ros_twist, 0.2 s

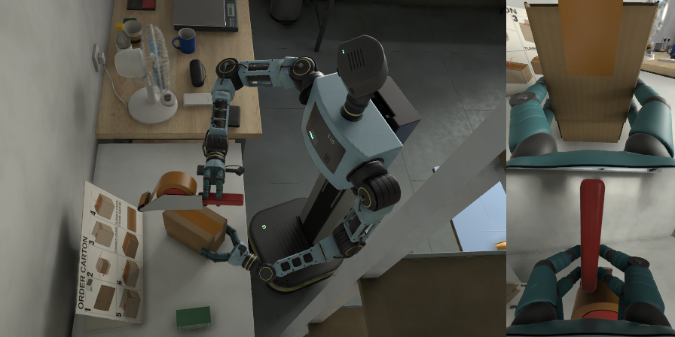R 513 60 417, 41 89 21, -6 -20 98, 15, tips 18 -15 131, 19 15 131, -19 14 129, -19 -17 131. L 498 62 88, 57 -82 0, -82 -57 -1, 105, tips 19 60 131, 19 -61 131, -19 -61 131, -19 61 131. Base. Camera 718 558 1489, -28 -44 -85, -91 39 10

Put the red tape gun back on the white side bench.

right_twist: {linear: {x: 0.028, y: -0.053, z: -0.144}, angular: {x: -0.70, y: -0.19, z: 0.04}}
right_gripper: {position: 0.000}
right_thumb: {thumb_x: 0.000, thumb_y: 0.000, thumb_z: 0.000}
right_index: {index_x: 0.000, index_y: 0.000, index_z: 0.000}
right_middle: {middle_x: 0.000, middle_y: 0.000, middle_z: 0.000}
right_ring: {ring_x: 0.000, ring_y: 0.000, ring_z: 0.000}
left_twist: {linear: {x: 0.000, y: 0.000, z: 0.000}, angular: {x: 0.00, y: 0.00, z: 0.00}}
left_gripper: {position: 0.090}
left_thumb: {thumb_x: 0.000, thumb_y: 0.000, thumb_z: 0.000}
left_index: {index_x: 0.000, index_y: 0.000, index_z: 0.000}
left_middle: {middle_x: 0.000, middle_y: 0.000, middle_z: 0.000}
left_ring: {ring_x: 0.000, ring_y: 0.000, ring_z: 0.000}
cmd_vel: {linear: {x: 0.000, y: 0.000}, angular: {z: 0.00}}
